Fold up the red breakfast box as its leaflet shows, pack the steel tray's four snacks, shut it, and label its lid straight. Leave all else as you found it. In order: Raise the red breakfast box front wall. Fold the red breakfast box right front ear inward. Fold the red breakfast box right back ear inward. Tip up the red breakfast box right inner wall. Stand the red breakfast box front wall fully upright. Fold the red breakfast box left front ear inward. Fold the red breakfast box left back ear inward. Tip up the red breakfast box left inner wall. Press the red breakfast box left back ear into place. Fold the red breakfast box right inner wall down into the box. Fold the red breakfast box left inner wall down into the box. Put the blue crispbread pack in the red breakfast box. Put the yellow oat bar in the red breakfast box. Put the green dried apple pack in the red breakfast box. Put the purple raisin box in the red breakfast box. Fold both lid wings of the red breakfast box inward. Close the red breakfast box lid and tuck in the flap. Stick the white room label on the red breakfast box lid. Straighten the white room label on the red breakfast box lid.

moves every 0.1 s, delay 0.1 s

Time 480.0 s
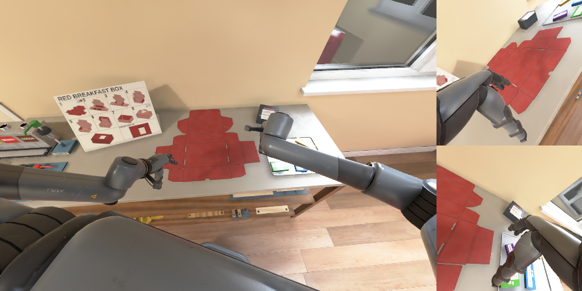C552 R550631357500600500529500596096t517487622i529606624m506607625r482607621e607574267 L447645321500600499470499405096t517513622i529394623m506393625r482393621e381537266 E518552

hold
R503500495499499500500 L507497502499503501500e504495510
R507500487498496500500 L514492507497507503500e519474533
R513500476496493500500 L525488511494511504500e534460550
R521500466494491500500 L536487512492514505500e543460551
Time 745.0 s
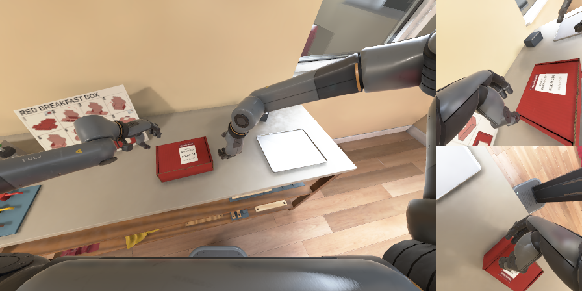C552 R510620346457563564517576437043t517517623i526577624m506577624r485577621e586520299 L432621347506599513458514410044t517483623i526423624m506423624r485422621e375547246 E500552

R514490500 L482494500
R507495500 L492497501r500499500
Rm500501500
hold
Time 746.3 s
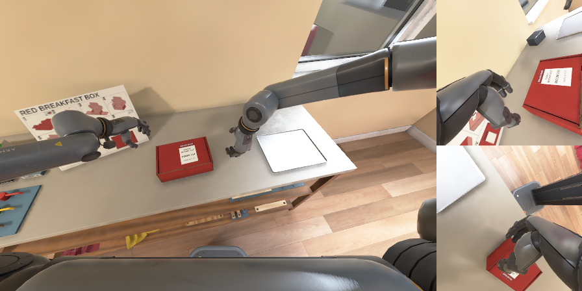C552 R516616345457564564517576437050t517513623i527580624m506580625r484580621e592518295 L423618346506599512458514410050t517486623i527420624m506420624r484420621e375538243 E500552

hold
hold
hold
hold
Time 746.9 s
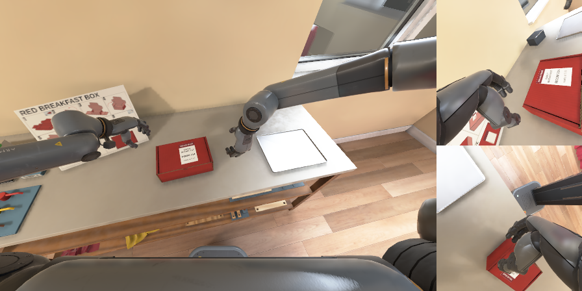C552 R516616345457563564517576437050t517513623i527580624m506580625r484580621e592518295 L423618346506599512458514410050t517486623i527420624m506420624r484420621e375538243 E500552

hold
hold
hold
hold
hold
hold
hold
hold
hold
hold
hold
hold
hold
L500500500
done
